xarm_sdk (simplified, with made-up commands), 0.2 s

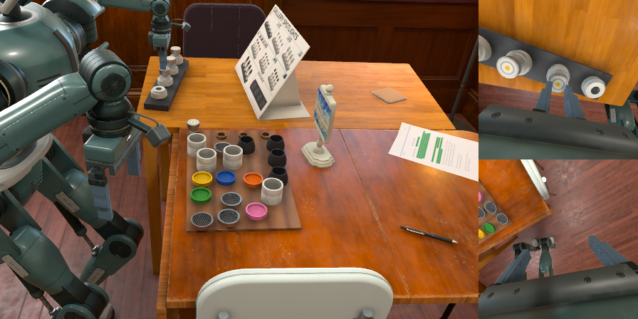R 400 -331 319, 1 0 -100, 0 -100 0, 110. L 149 602 107, 1 1 -100, 21 -98 -1, 23. Base. Camera 693 -911 838, -13 80 -58, 98 20 5
right.set_servo_cartesian([399.5, -330.6, 319.1, -180.0, -0.6, 0.0])
right.set_gripper_position(850)
left.set_servo_cartesian([149.4, 601.7, 106.8, -179.3, -0.6, 11.9])
left.set_gripper_position(179)
base.move(0.0, 0.0, 0.0)

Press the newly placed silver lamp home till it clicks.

right.set_servo_cartesian([399.5, -330.5, 319.1, -180.0, -0.6, 0.0])
left.set_servo_cartesian([149.5, 601.6, 100.7, -179.4, -0.5, 11.9])
base.move(-0.1, 0.0, 0.0)
